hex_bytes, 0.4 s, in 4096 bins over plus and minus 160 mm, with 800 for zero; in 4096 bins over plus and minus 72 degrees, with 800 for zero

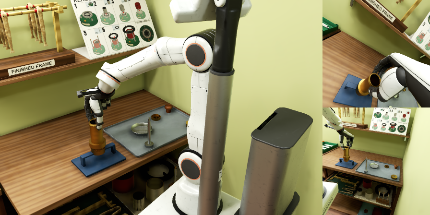R -260 719 1213, -2 100 2, -49 -3 87, 44, tips 22 34 176, 34 100 178, 8 98 178, -14 60 80, -31 60 73. Base. Camera 923, 1 47 88, 100 -2 0

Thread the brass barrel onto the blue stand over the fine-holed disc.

8027FB8C97F57FA855C9680080080080080080080C809802800800800800800800800800800
